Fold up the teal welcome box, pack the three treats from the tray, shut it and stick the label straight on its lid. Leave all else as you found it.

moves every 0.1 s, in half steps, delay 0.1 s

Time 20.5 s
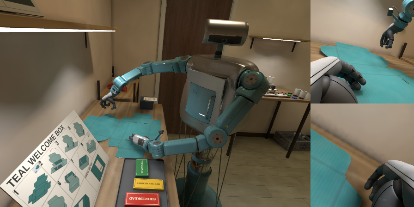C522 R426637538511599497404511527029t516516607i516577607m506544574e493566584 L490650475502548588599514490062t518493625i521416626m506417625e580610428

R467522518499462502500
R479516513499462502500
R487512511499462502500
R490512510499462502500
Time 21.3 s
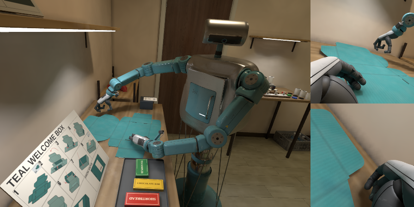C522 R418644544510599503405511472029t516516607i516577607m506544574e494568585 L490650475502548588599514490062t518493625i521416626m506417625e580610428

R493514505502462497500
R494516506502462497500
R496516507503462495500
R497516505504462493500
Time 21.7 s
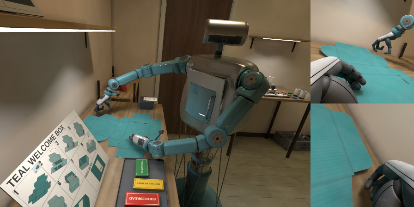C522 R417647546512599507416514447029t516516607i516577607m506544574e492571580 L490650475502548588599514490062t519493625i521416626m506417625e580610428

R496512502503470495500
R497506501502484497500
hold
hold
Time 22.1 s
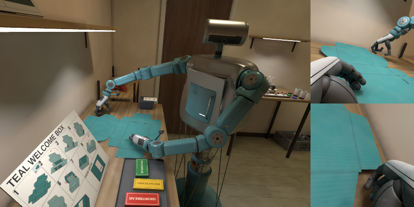C522 R416648546514598511427518434029t516516607i516577607m506544574e491573575 L490650475502548588599514490062t519493625i521416626m506417625e580611428

hold
R510520506502504501500 L502514501
R524536511502506501500 L502518501
R525528510
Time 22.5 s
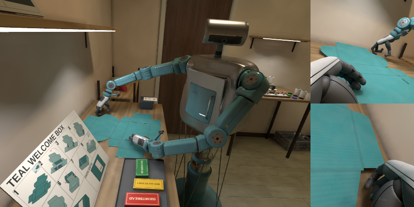C522 R419652547514598512426518436029t516516607i516577607m506544574e492574577 L490650475502547588598514490062t519493625i521416626m506417625e579610429

R518512501
R513504498
R513496498e503486518
R511470502496498495500e501476522 L502516501
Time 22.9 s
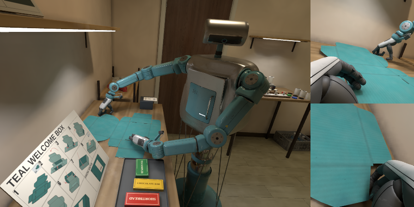C522 R423653547514598512425518436029t516516607i516577607m506544574e494573582 L490650475502547588598514490062t520493625i521416626m506417625e579610429

R508442502490494490500
R511430502485490482500
R516428500481488477500
R522430499480488475500
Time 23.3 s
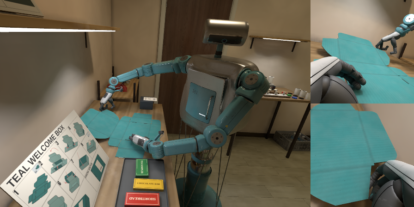C522 R426639547524597503432519430029t516516607i516577607m506544574e494568585 L490650475502547588598514490062t520493625i521416626m506417625e579610429

R527430497480486475500
R540430495486484480500
R552430493493484489500
R565434491495486493500
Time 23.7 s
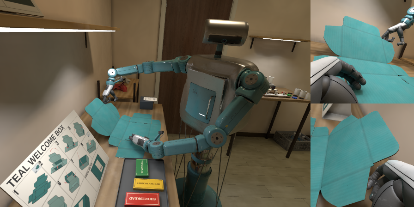C522 R435624546536593497442520421029t516516607i516577608m506544574e496563590 L490650475502547588598514490062t520493625i521416626m506417624e579610429

R572440491495488493500
R579452490495492497500
R585462493495496501500
R592472493493498505500
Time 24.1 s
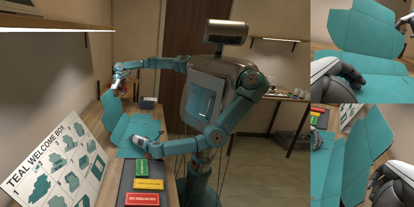C522 R452613544538593496447518417029t516516607i516577607m506544574e505554603 L490650475502547588598514490062t520493625i521416626m506417625e579610429

R596482493493500508500
R597492491492500509500i500500501
R597500491492498509500e565450540
R597512491494498510500e561458530
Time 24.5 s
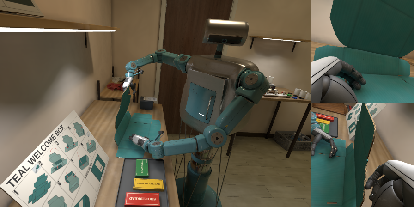C522 R472610543530595491446510416029t516516607i516577608m506544574e520543613 L490650475502547588598514490062t520493625i521416626m506417625e579610429

R595524492494500510500e556462523
R589536494492500509500e547466518
R584544495492498509500
R570548494
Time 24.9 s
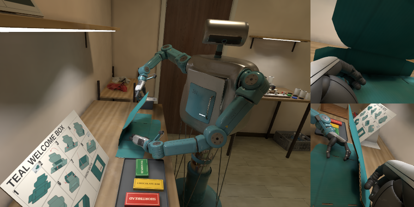C522 R491617541522597487446501416029t516516607i516577608m506544574e530535617 L490650475502547588598514490062t520493625i521416626m506417625e579610429

R559552494499496502500
R547558495500494500500
R540562498500494500500
R533566498501494498500
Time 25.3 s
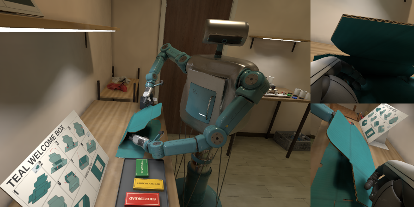C522 R502629540522597487448500414029t516516607i516577608m506544574e527536616 L490650475502547588598514490062t520493625i521416626m506417625e579610429

R529570498501494498500i500500499
R522572499500492500500
R515568502500494500500
R508546502501496498500
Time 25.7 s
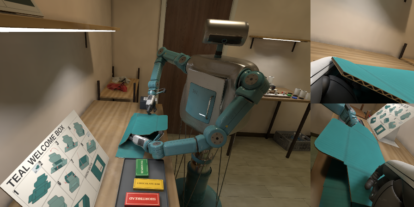C522 R508643540523597487452499412029t516516607i516577606m506544574e521545614 L490650475502547588598514490061t520493625i521416626m507416625e579610429

R499512502i500500501
R486466501502502501500
R471428502502508501500
R457414503502508501500i499501502
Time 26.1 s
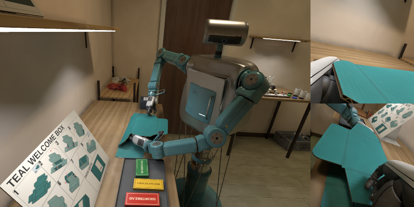C522 R505638540522597487451500413029t516516607i516576607m506544574e522541615 L490650475502547588598514490061t520493625i521416626m507416625e579610429

R447416504501508498500i499502501
R434422503499506497500
R425432503501506498500i500501500
R416446505503504495500
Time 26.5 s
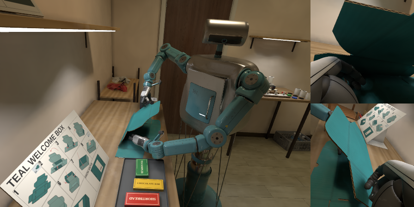C522 R492621541523597487446501416029t516516607i516578608m506544574e528535616 L490650475502547588598514490061t520492625i521416626m507416625e579610429

R409460510506502490500
R406476527507500488500i500499500
R411492546506500490500
R436502571505500491500
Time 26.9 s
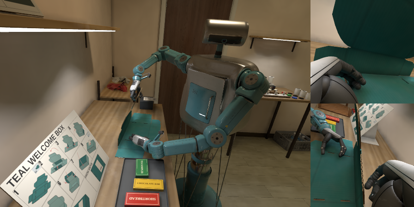C522 R474615547530595491446509416029t516516607i516578608m506544574e521541614 L490650475502547588598514490061t520492625i521416626m507416625e579610429

R464506587504502498500
R496514579502510508500
R521524556503518518500e554470522
R538530526507522525500e556464519
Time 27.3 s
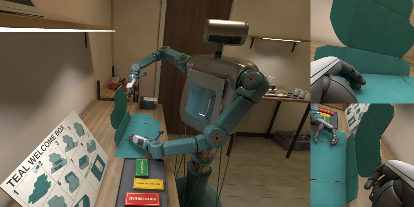C522 R472618562525596491440508420029t516516607i516577608m506544574e528537617 L490650475502547588598514490061t520492625i521416626m507416625e579610429

R545528503505522528500e546456508 L504514500
R540520491504512521500 L505506496497500498500
R530512487505504512500 L506494490497502498500
R523510488503500506500 L506484485497502498500
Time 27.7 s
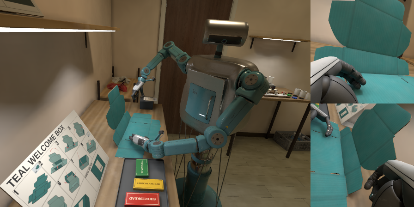C522 R479623562510599493432501427029t516516607i516577608m506544574e534529617 L490650474503548587598514489060t518491625i521416626m505415625e580611427

R523512488504498505500e492484493 L505476484497502498500t497502500i500498500m499498500
R524510486504498505500e485480489 L505474487497502501500t499502499
R529510486502498504500e494488494 L505474487497502501500
R529510486502498504500e515514511 L505474487497502501500
